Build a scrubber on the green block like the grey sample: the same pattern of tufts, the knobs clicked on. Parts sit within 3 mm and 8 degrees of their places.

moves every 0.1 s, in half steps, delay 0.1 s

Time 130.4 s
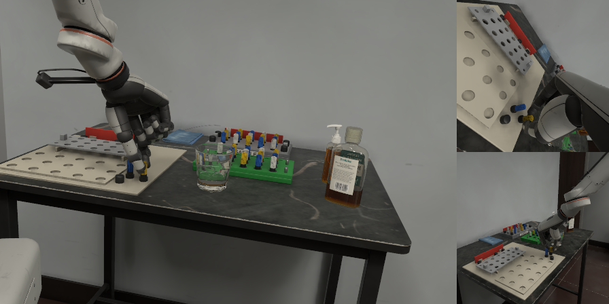C515 R460568464530595495515501599003t522548677i523582679m509562605r486557594l470556584e435433359

Rt500504498i500496498m500500499r500500499l500500499
Rm500500496r500500497l500500497
Rm500499495r500500496l500500496
R500496498t501503499m500500495r500500496
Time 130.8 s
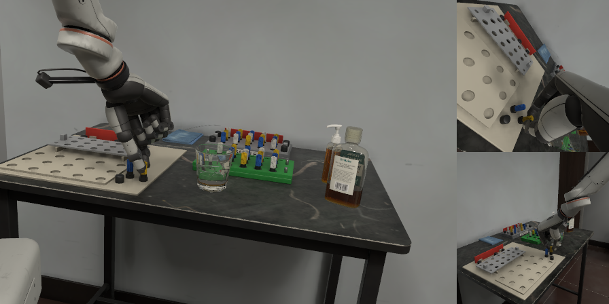C515 R460568464530595495515501599001t521549677i523580678m509562604r486557592l470556583e435433359

R500484500
R504470503r500501498l501501499
R511466508498494502500
R518470515496486501500
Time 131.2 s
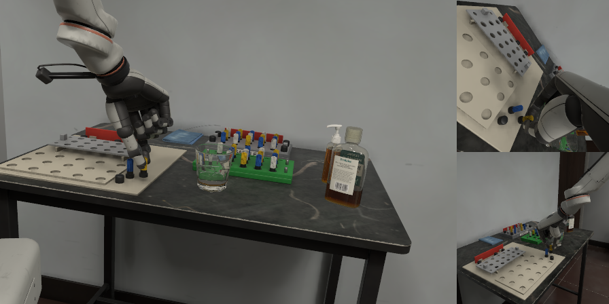C515 R461565464530595495515501599001t521549676i523580678m509562599r486558589l470556580e435433357

R522472519497482504500
R523476521497484504500
R525486524498486502500
R525496524498484502500
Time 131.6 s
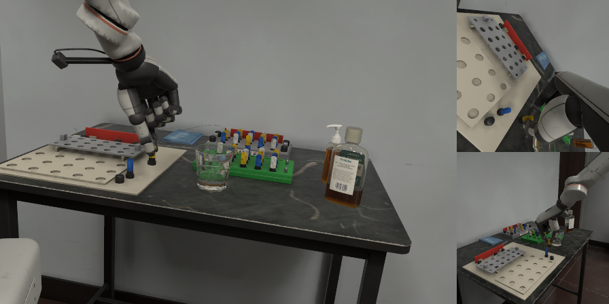C515 R465559468529596495504504600001t521549676i523580678m509562599r486558588l470557580e437432356

R527498524497484504500
R529498526499486504500
R529498526499486504500
R531500526497484504500
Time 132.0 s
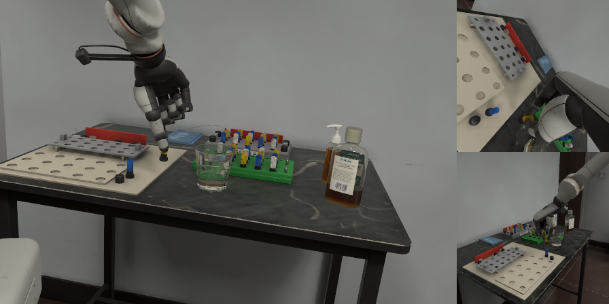C515 R470559474528596496493506600001t521549676i523580678m509562599r486558588l470557580e441435361

R530498528497482504500
R532498531500482502500
R539496540499476504500
R550498547497472506500
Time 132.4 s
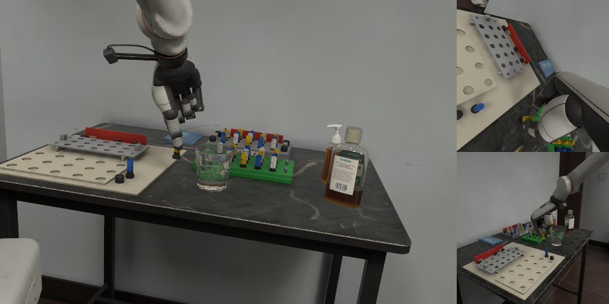C515 R478559481526597498478508597001t521549676i523580678m509562599r486558588l470557580e447440369

R559498555495468505500
R561498559495466505500
R559500557497468506500
R554504550497474506500
